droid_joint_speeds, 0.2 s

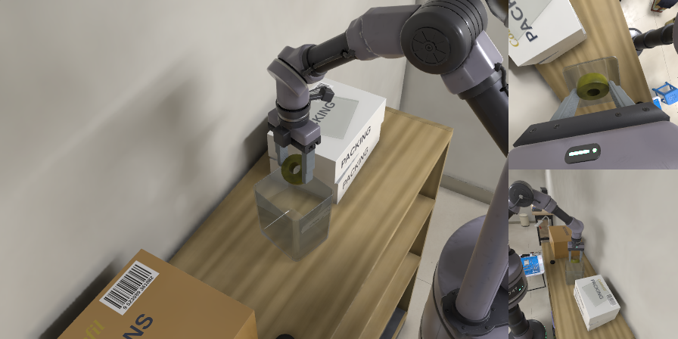R joints -41 37 92 -16 59 -95, 409 333 1355, 0 0 -100, -86 -50 0, 65. Torso joints 536. Camera -440 540 2250, 69 -9 -71, -20 -98 -7

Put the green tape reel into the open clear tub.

[0.02, 0.26, 0.07, 0.12, -0.39, 0.10, 0.49, 0.000]
